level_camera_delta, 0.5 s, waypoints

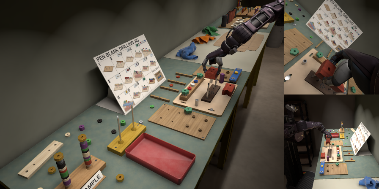R 301 431 921, -1 100 0, -84 0 54, 41, tips 13 11 105, 20 65 105, 5 65 106, -9 36 47, -18 35 43. Base. Camera 588, -2 51 86, 100 5 0

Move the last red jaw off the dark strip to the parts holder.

R540510460500500499486t501523495i499487498m500488496r501499500l501499501 B500500500
